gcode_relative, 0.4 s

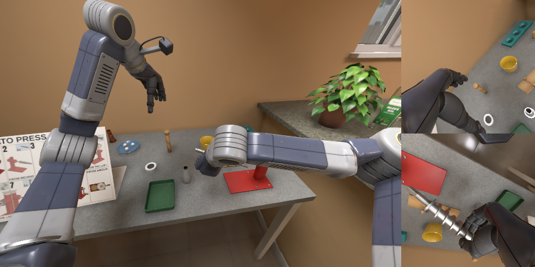R 502 9 190, 94 13 -31, -33 22 -92, 20, tips 16 29 124, 21 65 126, 4 64 125, -13 61 122, -28 60 109. L 562 211 362, 0 0 -100, -100 0 0, 96, tips 15 12 123, 21 -106 124, 4 -106 125, -13 -107 122, -28 -104 102. Base. Camera 123 10 529, 84 9 -54, 11 -99 0

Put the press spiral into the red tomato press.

T1 G91 G1 X0.1 Y-1.0 Z-27.9 A-10.5 B-1.4 C11.9 S4.7
